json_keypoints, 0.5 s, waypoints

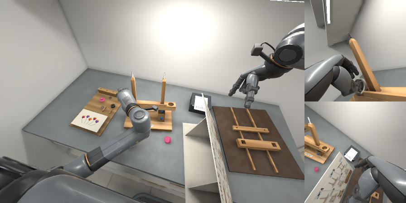R 523 -191 336, -46 8 -88, 89 6 -46, 70, tips 17 -13 122, 29 103 124, 6 44 75, -13 40 67. L 528 293 186, 49 49 -72, -40 -61 -69, 20, tips 17 -29 123, 25 -65 125, 6 -64 124, -13 -40 67. Base. Head 17 49. Camera 125 23 685, 63 19 -75, 29 -96 0
{"right": {"points": [577.9, -200.3, 442.1, 482.5, -193.9, 356.6, 562.6, -188.0, 315.3], "thumb": [16.9, -13.0, 121.7], "index": [28.8, 103.5, 124.4], "middle": [5.6, 44.1, 75.2], "ring": [-13.1, 40.2, 66.7]}, "left": {"points": [468.4, 234.5, 272.4, 519.5, 281.1, 172.4, 535.5, 305.1, 199.6], "thumb": [16.9, -28.5, 123.3], "index": [25.1, -64.9, 124.6], "middle": [5.6, -64.5, 124.1], "ring": [-13.1, -40.1, 67.0]}, "base": [0.0, 0.0, 0.000], "head": [0.296, 0.855]}

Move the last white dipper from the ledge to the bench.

{"right": {"points": [578.2, -201.1, 441.6, 482.7, -194.0, 356.4, 562.5, -187.9, 315.1], "thumb": [17.1, -13.2, 121.6], "index": [29.5, 105.7, 123.4], "middle": [5.6, 44.1, 75.1], "ring": [-13.3, 40.2, 66.1]}, "left": {"points": [471.5, 237.0, 268.8, 522.5, 283.4, 168.6, 538.6, 307.5, 195.9], "thumb": [16.9, -28.2, 123.4], "index": [25.0, -64.9, 124.6], "middle": [5.6, -64.9, 123.8], "ring": [-13.2, -40.0, 66.4]}}
